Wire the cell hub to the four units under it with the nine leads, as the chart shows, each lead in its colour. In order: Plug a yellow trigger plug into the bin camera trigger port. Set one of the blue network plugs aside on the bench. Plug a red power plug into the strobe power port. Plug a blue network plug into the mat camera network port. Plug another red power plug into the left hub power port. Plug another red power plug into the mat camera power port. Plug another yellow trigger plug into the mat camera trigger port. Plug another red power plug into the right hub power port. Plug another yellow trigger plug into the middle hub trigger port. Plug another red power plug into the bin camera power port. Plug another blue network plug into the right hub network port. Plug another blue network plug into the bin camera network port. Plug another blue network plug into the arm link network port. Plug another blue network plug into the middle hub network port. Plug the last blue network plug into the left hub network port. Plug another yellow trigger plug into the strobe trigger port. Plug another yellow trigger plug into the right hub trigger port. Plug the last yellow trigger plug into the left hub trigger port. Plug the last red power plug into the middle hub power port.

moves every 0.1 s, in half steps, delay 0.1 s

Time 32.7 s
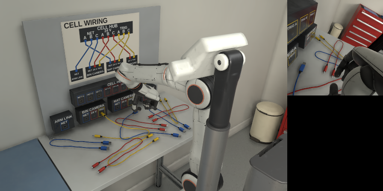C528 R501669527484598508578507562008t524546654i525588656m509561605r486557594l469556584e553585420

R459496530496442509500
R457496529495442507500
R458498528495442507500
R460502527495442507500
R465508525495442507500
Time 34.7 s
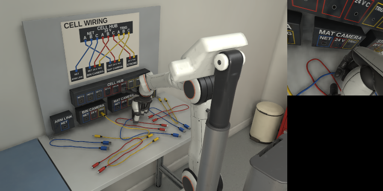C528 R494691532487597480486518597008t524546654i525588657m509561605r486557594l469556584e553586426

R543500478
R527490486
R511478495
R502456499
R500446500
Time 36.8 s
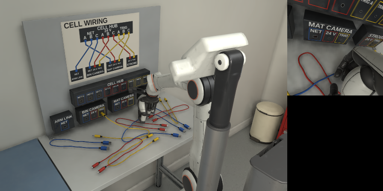C528 R499691533487597480487519597008t524546654i525587656m509561605r486557594l469556584e553586425

R471492492i500502501
R488478495
R499456498
R500446500
R500462500i500499499
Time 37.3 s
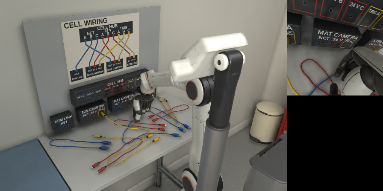C528 R494684531487597479487519597008t524546654i525589657m509562605r486557594l469556584e554585424

R502486499
Ri500499500
hold
R503498501500498500500
R510490506500490504500
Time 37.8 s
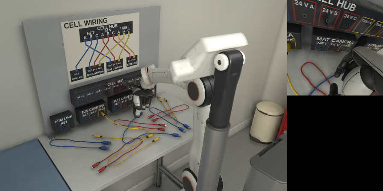C528 R494681532487597479486519597008t524546654i525588657m509562605r486557594l469556584e554585423

R519482515502480508500
R527472522502470513500
R532468526503464514500
R533464530503460514500
R535462534502458517500
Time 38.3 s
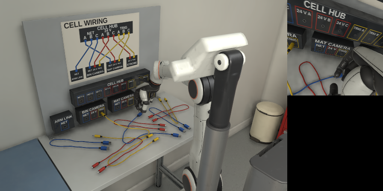C528 R501674538484596477457514589008t524546654i525588657m509562605r486557594l469556584e555586428

R540472534500456518500
R545492535498454519500
R548510536497452520500
R551522539495450521500
R546542533493456517500
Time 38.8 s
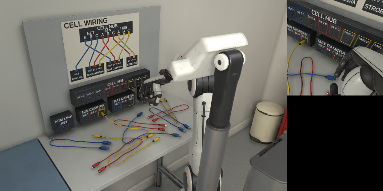C528 R512672547481593469421504561008t524546654i525588657m509562605r486557594l469556584e558593450

R539568527493464513500
R524564517494476510500
R512532505
hold
R500498496500500500500
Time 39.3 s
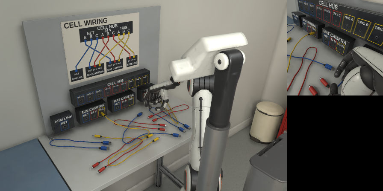C528 R518683551481591462411500545008t524546654i525588657m509562605r486557594l469556584e560601465

hold
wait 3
R498498496
hold
hold
hold
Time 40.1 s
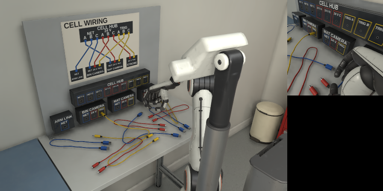C528 R518684551481591462411500545008t524546654i525588657m509562605r486557594l469556584e560601465

R492512480
R483526462
R484530468
R492526484
R500522496
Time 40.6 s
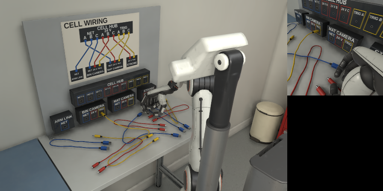C528 R515690545481591462411500545008t524546654i525588657m509562605r486557594l469556584e559599462

R501516497
R501508497
hold
hold
R498498496
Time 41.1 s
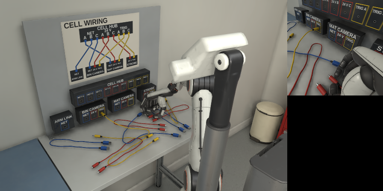C528 R515692545481591462411500545008t524546654i525588657m509562605r486557594l469556584e559600462

R495496496
R496498497t500499501
R499500498
Rt500499500
hold
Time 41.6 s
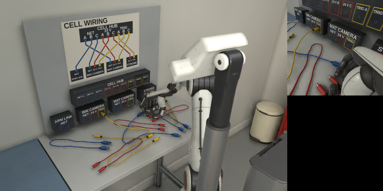C528 R514692545481591462411500545009t525545655i525588657m509562605r486557594l469556584e559600462

hold
hold
Rt500505500i500495500
hold
Rt500505500i501495500
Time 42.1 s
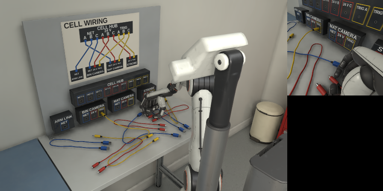C528 R514692545481591462411500545004t525548655i525585657m509562605r486557594l469556584e559600462

R499500498t500503500i501495500
Rt500503500i500499500
Rt500500499i500498499r500500499
Rt500504498i501495497m500500497r500501497l501500498
Rt500507497i501491496m500500495r500500496l501501496
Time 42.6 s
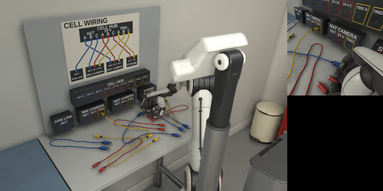C528 R514692545481591462411500545001t525550655i526582657m509562605r486557594l469556584e559600462

R501496497r500500496
R502488499t500504499i500496499m500500495r500500496l501501496
R500478500m500500496r500500496l501501497
R499470498m500500496r500500496l501501497
R501462497m500500496r500501496l500501497
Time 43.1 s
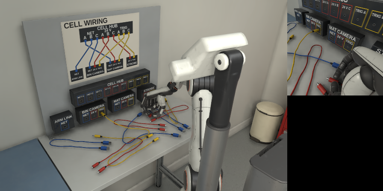C528 R514688545481591462411500545000t524551654i526579656m509562597r486557587l470557578e559599461

R501454497m500500496r500501496l500501497
R500458500m500500496r499501496l500501497
R499478498
Rm500501497r499502498l500501498
Rm500502498
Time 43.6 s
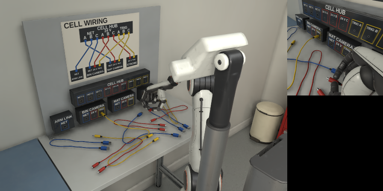C528 R514681545481591462411500545000t524551654i526579656m509562592r486558582l470559574e559598459

Rr500502499
hold
hold
hold
hold
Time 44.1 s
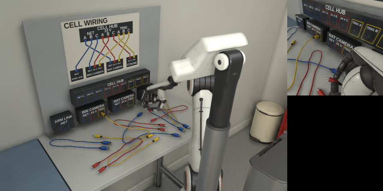C528 R514681545481591462411500545000t524551654i526579656m509564590r486560581l469559573e559598459

hold
hold
hold
hold
hold
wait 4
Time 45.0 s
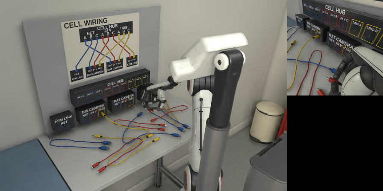C528 R514681545481591462411500545000t524551654i526579656m509564590r486560581l469559573e559598459

R501496497500504500500
R504482498500524500500t501506497i501494497m500500501l500499501
R505468497502544499500t502510495i502491495
R504460495502556499500t502511495i502489494l501500500
R502460495502558499500t502513494i503488493m500500499r500501499l501501499
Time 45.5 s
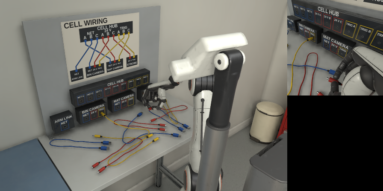C528 R514677545473590467423500563000t524552654i526578656m509564591r486560581l469558574e559592447

R503460496501558497500t502515493i503486492
R504464498503558496500t502517492i503484491l500500499
R505476511504558498500t503519490i502481488r499501499
R508490520502556499500t504521489i503479487
R507496528501554497500
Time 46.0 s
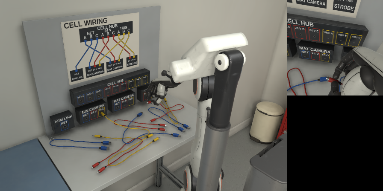C528 R515669548460590485467500594000t524552654i528578656m509564590r486561580l469559572e558586427

R508498529503552496500t504522488i503478486
R507498526503546496500i504479487m500501499
R507500521501542497500
R507498521501538497500
R504498521503536496500
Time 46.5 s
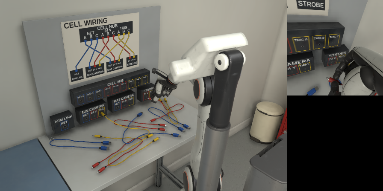C528 R517669556458591503510502599000t524552654i527578656m509564589r485561580l469559572e558585421

R503498519503536496500
R503500519501534497500
R504500521501536497500
R504502521501538497500
R503502519501538497500
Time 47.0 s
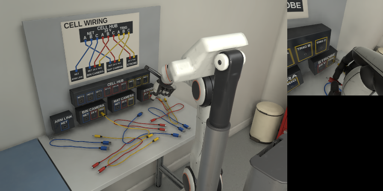C528 R518669561461591516540501592000t524552654i527578656m509565589r485561580l469559572e557585422

R503510514501542497500
R500522509500546496500
R495530507501546497500
R483536520501536497500
R474538532501522497500
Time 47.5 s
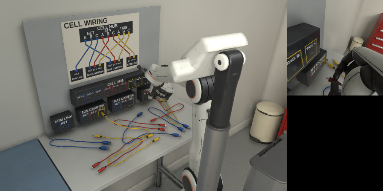C528 R518674566472591530574501567000t524552654i527578656m509565589r485561580l469559572e551587431

R474532532499510498500
R483520520
R491506509
R498500501r500500499
Rt503518491i502483490m500500499l500501499
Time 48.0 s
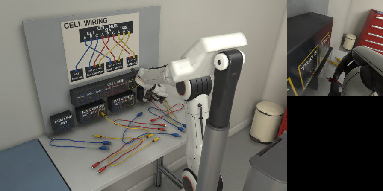C528 R513680572475592531579501561000t524552654i527578656m509565589r485561580l469559572e547589439

Rt503514494i502487493m500500498r500501497l500501498
R502498499t502510495i500490494r500501498
Rt502511495m499500500r500501499l501500500
R502498499m500500501r500500501
R503498501
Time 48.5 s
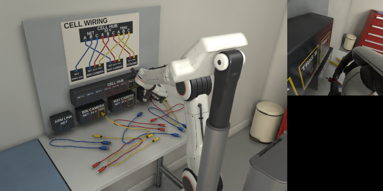C528 R513680572475591532579500562000t525552655i527578656m509565587r486562578l468560571e547589439

hold
hold
hold
R499498503500496500500
R496500506502492499500
R495500507
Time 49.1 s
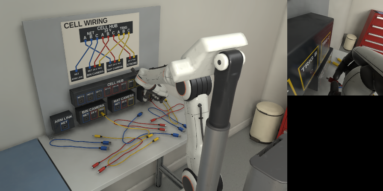C528 R513680573474591531578500563000t525552655i526578656m509565588r486562579l469560571e547590439

R494500505500498500500
R494498505
R496498505
R497498504t502512494i502489494m500500501l501499501
R496496502t503514493i503487493
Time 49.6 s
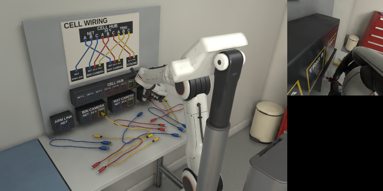C528 R512680575474592531576500564000t525552655i526578656m509565588r486562579l469560571e546590441

R496492502t503517491i503485491
R496490502t503519490i503482489
Rt504520489i503480487
R496492502t505523487i504478486
hold
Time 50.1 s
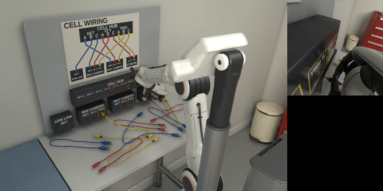C528 R512680575474592531577500564000t524553655i527578657m509565589r486562579l469559572e546590441

hold
R496492502496504497500
R494490501493506495500
R490492503495504496500
R488492508
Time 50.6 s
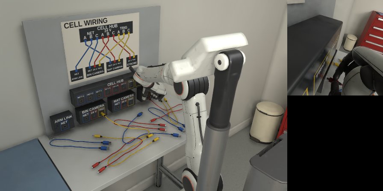C528 R511679575477593528578500562000t524553655i526579657m509565589r486562579l469559572e544591443

R487492509
R485494510
R484494513
R485494514t505522488
R487494509
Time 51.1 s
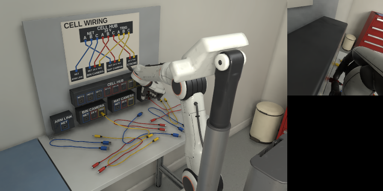C528 R510679577478593528579500561000t523553654i526579657m509565589r486562579l469559572e543592445

hold
hold
hold
R493494504t503511494i502488493
R498494501t501500500i500499500
R498492501t500499500i500501500
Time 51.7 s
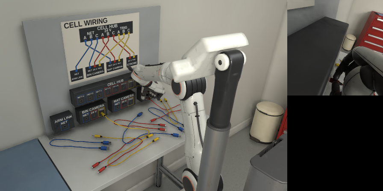C528 R510679577478593528579500562000t521553654i526579657m509565589r486562579l469559572e544592445

R498490501t500498500i500502500
R504482494t500497500i500502500
R511470486t500497500i500502499
R526458468500502500500t501493500i499508499m500498506r500498505l501498505
R541456449501506502500t502495500i499507499m500497510l500498505
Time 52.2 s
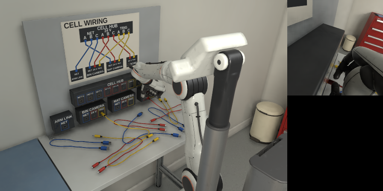C528 R512673574478593529579500562004t522549654i526584657m509564590r486561580l469559573e546590441

R558468425501522506500i499505500m500497511r500497510l501498508
R561482408503540510500t502499500i500501500m499500509r500499506l501499506
R519490407504550512500m499500506r500501505l500500504
R468492411505556511500r500500503l500500502
R427494416505558511500m500500503r500500503l500500502
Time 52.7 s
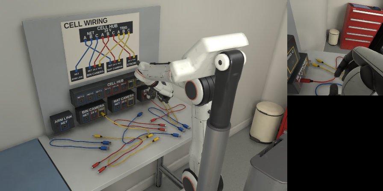C528 R519667552481589541595507530009t524545654i525589657m509561604r486559590l469557581e552586425

R406498422505558511500l501499503
R401508452505554511500r500499502
R409526484507550510500
R444568504504532507500r500499501
R477600507500514504500r500499501
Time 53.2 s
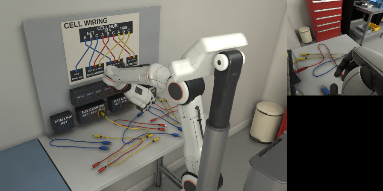C528 R498673542496585553598515485009t524545654i525589657m509561605r486558593l470556584e536591437

R496570505
R500526500
hold
hold
hold
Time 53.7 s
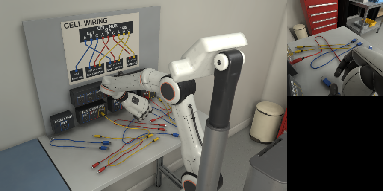C528 R497683543495585553597516484009t524545654i525589657m509561605r486557594l470556584e534592439

hold
R503516519
R505532536500498500500
R505538531
R505528513
R502522504
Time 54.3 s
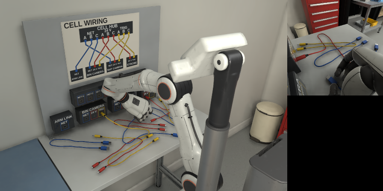C528 R497688548495585553598515484009t524545654i525589657m509561605r486557594l470556584e531595443

R502516499
hold
R501504497
hold
Ri499500501
Rt500502500i499498501
Rt500505500i500496501
Ri500496500
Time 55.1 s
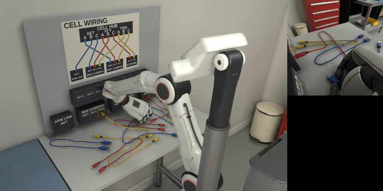C528 R498691549495585553598515485008t524545654i525587656m509561605r486557594l470556584e531595444

Ri501495500
Rt500499500i500499500
Rt500502498i500497498m500500498r500500497l501500498
Rt501506497i501494497m500499495r500500496l501501496
Rt501508497i501493497r500500496
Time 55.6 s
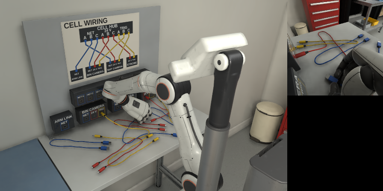C528 R497692549495585553598515485002t524549654i526583655m509561604r486557593l470556583e530595445

Ri501493498m500500495r500500496l501501496
R502494499t501507498m500500495r500500496l501501497
R502488499500498500500i501493497r500500496l501501497
R502488499500490496500i501493497m500500496r500501496l500501497
R502494499501482488500t500503499i501496498m500500496r500501496l500500497
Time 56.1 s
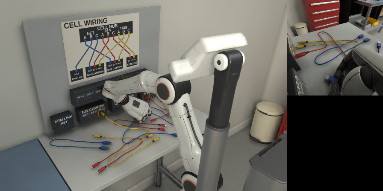C528 R497691549495585553598515485000t525551654i526582656m509561597r486557587l470557578e531595444

R502498499500478487500m500500496r500501496l500500497
R502498499500478487500i501495498m500501496r499501496l500501497
R504498498500476487500t501505498i501494497
R502498499501478488500t501506498m500502498r499502498l500501498
R502504499501488493500t501507498i501493497m500502498l500501499
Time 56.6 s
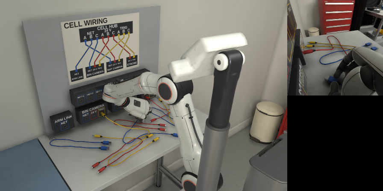C528 R498690549494586551600502508000t524550654i526582656m509562591r486558581l469559573e533593441

R502512499t501508497i501492496r500502499
R502512499t501506498i501493497r500502499
Rt501503499i501495498
R502498499i501494497
R502490499t500504499
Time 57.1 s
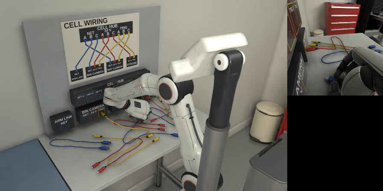C528 R498692549494586551599500511001t525551653i526583657m509564589r486561580l469560572e532593441

R502478499t500506498i501493496
R502464499t500503499i501496498
R502456499t501502499
R502454499m500500501
R502470499
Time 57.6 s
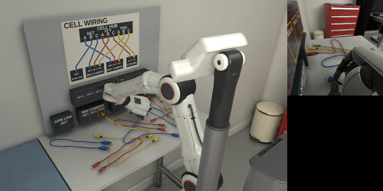C528 R498685549494586551599500511002t524550654i526582656m509564589r486561580l469560572e534592439

hold
Rt500504499
Rt500503499i500497498
R502494495500496500500t501504499i501496498m500500501r500500501l501499501
R500474469498480501500t501508497i501492496r500499502
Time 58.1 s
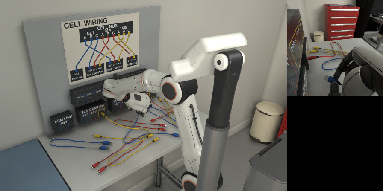C528 R498681549494586551599500511002t524550654i526582656m509564590r486561580l469560572e535592438

R498452440496462505500t502511495i502489494r500500501
R491444430494450505500t502514494i503486492m500500499r499500499
R480454439491446505500t502516493i503484491l500501499
R453482461490446503500t503518492i504481489
R427512488490448503500t503521490i504479487m500500499r500501499
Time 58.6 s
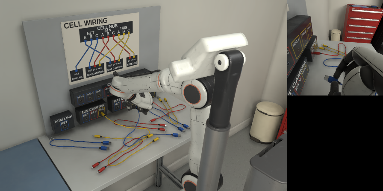C528 R493670534473588540587504549000t524551654i526582656m509564590r485560580l469559573e553585418

R424530514492460502500t503523488i505476485
R440532528496476502500
R461528529499490503500t504524487i505475484
R475522526
R489512519
